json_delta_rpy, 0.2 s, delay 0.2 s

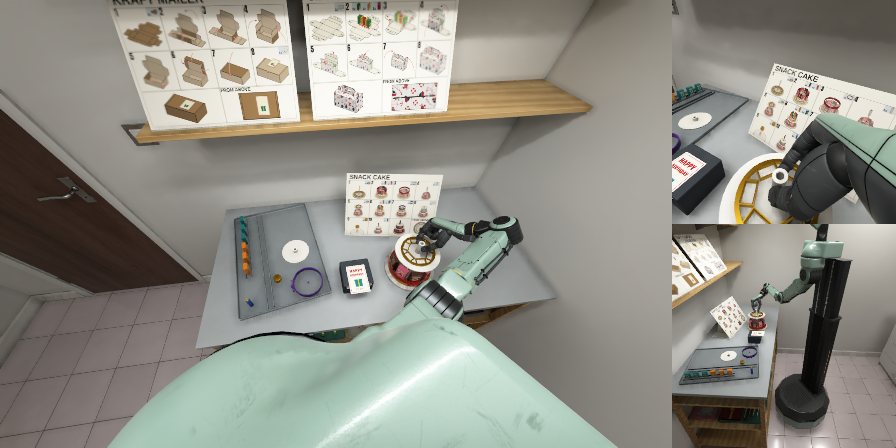R 201 -598 997, 22 44 -87, 90 -43 1, 6, tips 20 37 148, 22 71 150, 8 54 76, -14 52 67. Base. Head -43 52. Camera 85 -52 1702, 45 -42 -79, -68 -73 0

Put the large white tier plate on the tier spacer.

{"arm": {"position": {"x": 0.2, "y": -0.4, "z": -13.6}, "grip": 0.00}}
